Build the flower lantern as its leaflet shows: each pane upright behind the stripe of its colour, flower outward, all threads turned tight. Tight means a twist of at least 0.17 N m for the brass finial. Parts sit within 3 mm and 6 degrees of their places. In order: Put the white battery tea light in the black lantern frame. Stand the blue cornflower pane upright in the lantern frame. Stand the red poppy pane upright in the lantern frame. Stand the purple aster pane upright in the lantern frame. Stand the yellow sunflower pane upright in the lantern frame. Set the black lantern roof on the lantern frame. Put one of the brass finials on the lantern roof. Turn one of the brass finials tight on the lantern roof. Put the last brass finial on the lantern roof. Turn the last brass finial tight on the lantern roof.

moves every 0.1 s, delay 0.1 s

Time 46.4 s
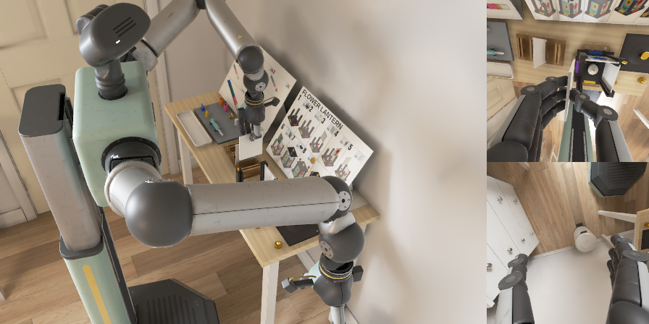C542 R542715373500600501477500597126t500425645i523574647m500574647r477574647e469624359 L508742548495599511543512410000t500509644i523494646m500494646r477493646e470639595

L501507491
L500506500
L499503502
L498501501
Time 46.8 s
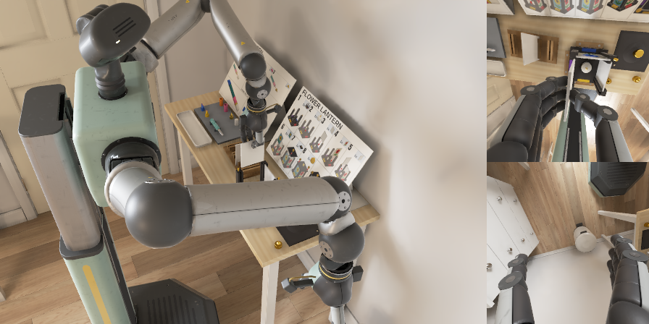C542 R542714373500600501477500597126t500425645i523574647m500574647r477574647e469624359 L509744544495599510543511411000t500509644i523494646m500494646r477493646e474639590

hold
hold
hold
hold
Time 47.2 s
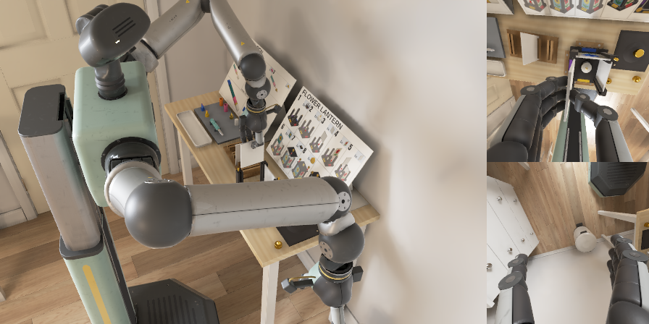C542 R542715373500600501477499597126t500425645i523574647m500574647r477574647e469624359 L509745543495599510543511410000t500509644i523494646m500494646r477493646e474639590

L499504501501500500500
L499507500501500501500
L499505500
hold
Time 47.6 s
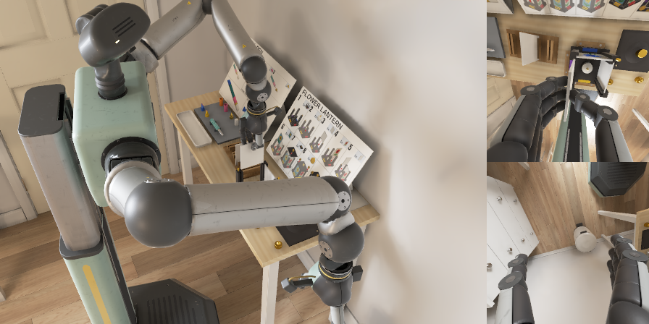C542 R542715373500600501477499597126t500425645i523574647m500574647r477574647e469624359 L509747543494599511543512411000t500509644i523494646m500493646r477493646e476640589

hold
L498499501
hold
hold
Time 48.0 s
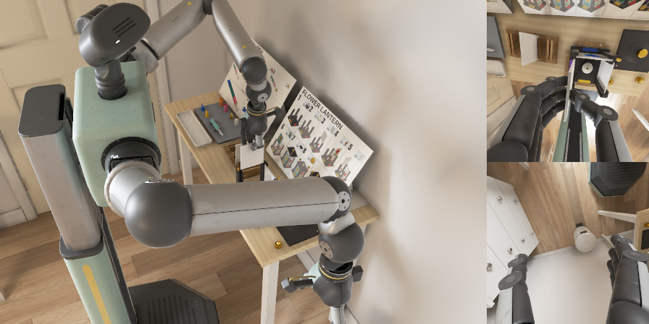C542 R542714373500600501477499597126t500425645i523574647m500574647r477574647e469624359 L509747543494599511543512411000t500509644i523494646m500493646r477493646e476641589

L499501501r500516492
L498503502
L498506502
L498507501
L498505500
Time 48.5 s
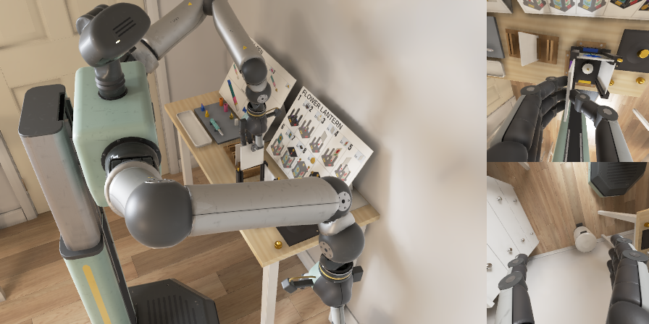C542 R542715373500600501477499597126t500425645i523574647m500574647r477574647e469624359 L509748544494599511543512411000t500509644i523494646m500494646r477493646e476642589

hold
hold
L499499501
L499500501
L499505501
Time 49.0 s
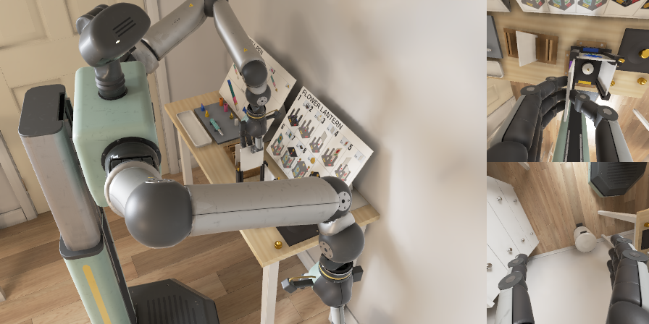C542 R542715373500600501477499597126t500425645i523574647m500574647r477574647e469624359 L509750544494599511543512411000t500509644i523494646m500494646r477493646e477642589

L499512501
L499523501
L499533501
L498538500
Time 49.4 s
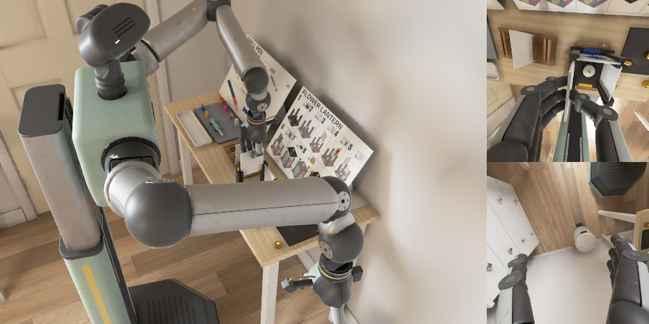C542 R542715373500600501477499597126t500425645i523574647m500574647r477574647e469624359 L509756544494599511543513411000t500509644i523494646m500494646r477493646e479646589

L498537501
L499529500500499499500e509517495
L499519501t500480489i500512495m500510495r500512494
L498511500t500493497i500504498m500504498r500504498
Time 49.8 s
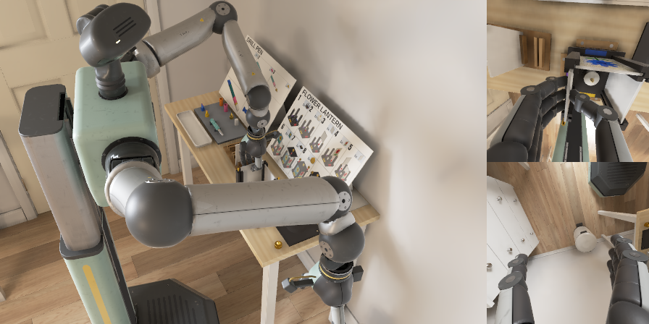C542 R542715373500600501477500597126t500425645i523574647m500574647r477574647e469624359 L509772544494599511544513411000t500509644i523494646m500493646r477493646e483656587

L498507501t500501500i500499500m500499500r500499500
L499503501
Lt500501500m500499500
Li500499500r500499500
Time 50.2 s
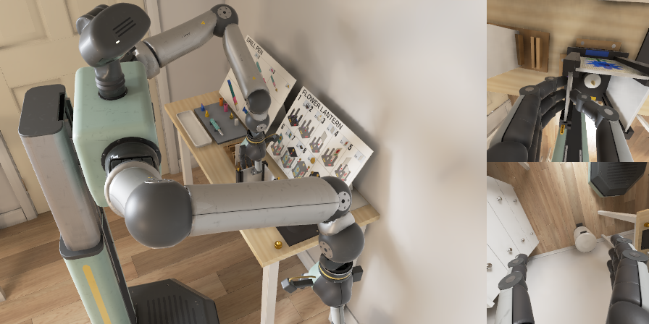C542 R542715373500600501477499597126t500425645i523574647m500574647r477574647e469624359 L509775544494599511544513411002t500511644i523492647m500492646r477492647e484658587

Lt500502500i500497500m500497500r500497500
Lt500507500i500491500m500493500r500491500
Lt500511500i500491500m500492500r500491500
L499499501t500507500m500493500
Lt500503500r500497500
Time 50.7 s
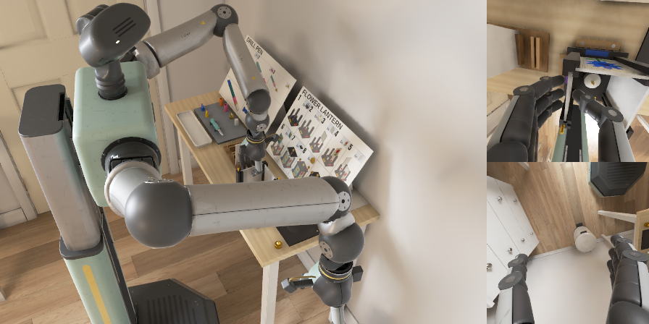C542 R542715373500600501477499597126t500425645i523574647m500574647r477574647e469624359 L509775544494599511544512411015t500518645i523484647m500485646r477484647e484658587

L499496500
L499490500
L499481503
L498473507500501500500
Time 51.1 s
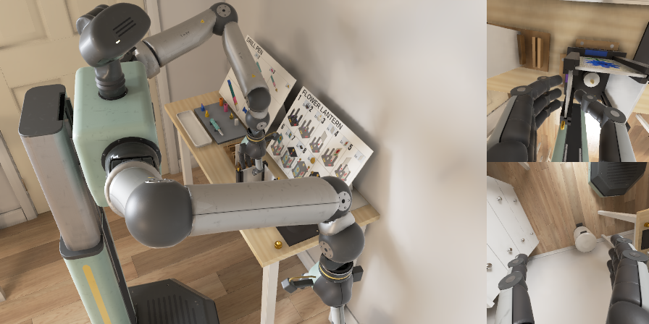C542 R542715373500600501477499597126t500425645i523574647m500574647r477574647e469624359 L509773544494599511544512411020t500520645i523482647m500482646r477482647e484657587

L496476519
L494489538500502500500
L492500553499503500500e468508537
L491505558499504500500e464514539
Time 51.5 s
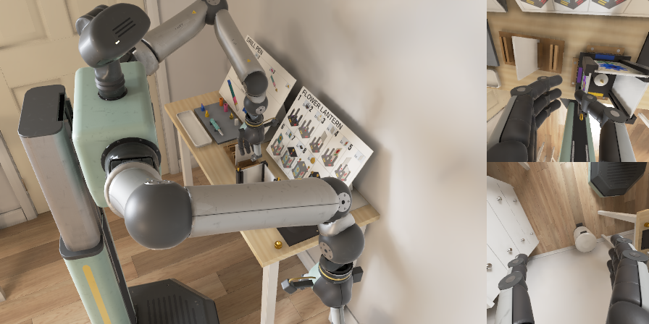C542 R542715373500600501477499597126t500425645i523574647m500574647r477574647e469624359 L507764555495599511541512410020t500520645i523482647m500482646r477482647e476651594

L491506557499503500500
L492505549500503500500e468513527
L494505536e477514519
L496508520e490511509
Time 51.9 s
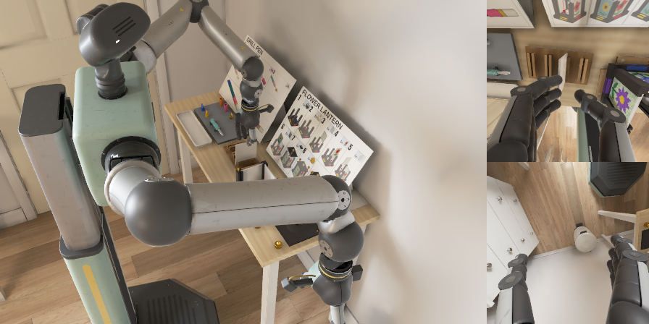C542 R542714373500600501477500597126t500425645i523574647m500574647r477574647e469624359 L505767576495599510538511408020t500520645i523482647m500482646r477482647e461657610

L498508508e499506502
L499504503500501499500e500502500
L499501501
L499500500
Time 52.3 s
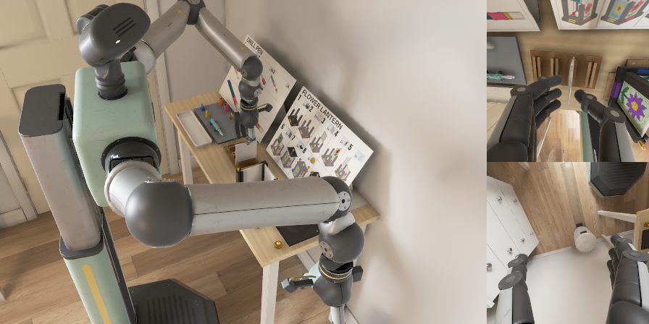C542 R542715373500600501477499597126t500425645i523574647m500574647r477574647e469624359 L504770582496599510536511407020t500520645i523482647m500482646r477482647e457660612

hold
hold
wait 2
L499507500e504509499
L499514500500499500500t500499500i500502500m500501500r500502500e503516501
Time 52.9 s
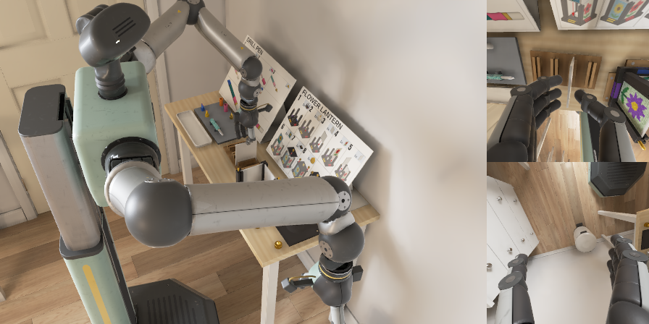C542 R542714373500600501477500597126t500425645i523574647m500574647r477574647e469624359 L504770582496599510536511407020t500520645i523482647m500482646r477482647e457660612

L499518501e504517500
L499516501t500492498i500505499m500504499r500505499e504512499
L499509500t500498500i500501500m500502500r500501500
Lt500495498i500503499m500502499r500503499
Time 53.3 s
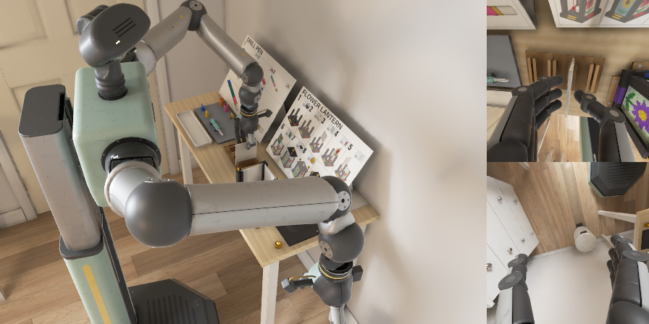C542 R542714373500600501477500597126t500425645i523574647m500574647r477574647e469624359 L504777582496599510537511408017t500518644i523484647m500483646r477484647e458666613

Lt500501501i500499500m500500501r500499500
Li500501500r500501500
Lt500498502i500504501m500503501r500504501
Lt500497501m500505500
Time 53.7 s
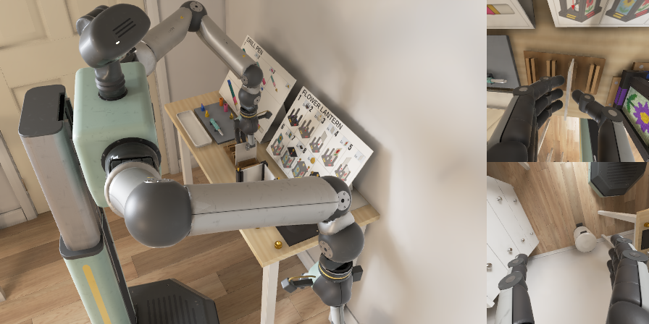C542 R542714373501600501477500597126t500425645i523574647m500574647r477574647e469624359 L504777582496599510537511408014t500516644i523486646m500485647r477486646e459666613

Lt500495500i500505500m500506500r500505500
Lt500494500i500506500m500506500r500506500
Lt500494500i500506500m500505500r500506500
Lt500495500i500505500m500506500r500505500
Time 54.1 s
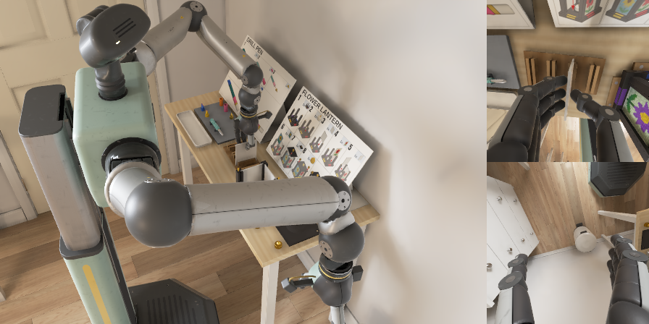C542 R542714373500600501477500597126t500425645i523574647m500574647r477574647e469624359 L504777582496599510537511408004t500512645i523491647m500490647r477491647e459666613

Lt500494497i500503498m500503498r500503498
Lt500483491i500508495m500508496r500509495
Lt500474483i500514492m500513493r500514492
Lt500472482i500515492m500514493r500515492
